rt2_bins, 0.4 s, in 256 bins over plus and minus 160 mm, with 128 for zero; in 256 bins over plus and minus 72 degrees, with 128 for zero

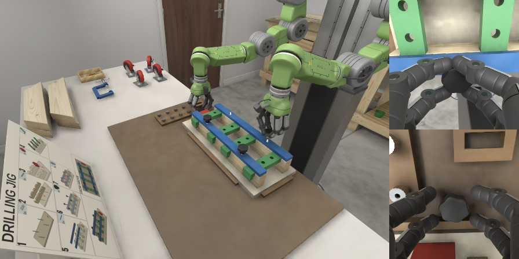R 497 -258 898, 0 1 -100, -100 1 0, 36, tips 18 -26 147, 18 26 147, -18 26 147, -18 -26 147. L 466 137 1002, 0 0 -100, -7 -100 0, 0, tips 21 4 142, 18 -9 144, -18 -10 145, -18 16 146. Base. Camera 997 521 1481, -40 -68 -61, -85 52 -1

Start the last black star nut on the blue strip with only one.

0 128 128 128 128 128 128 182 128 128 128 128 128 128 128 128 128 128 128 128 127 130 124 128 128 128 255 128 128 128 128 128 128 128 128 128 128 128 128 128 128 128
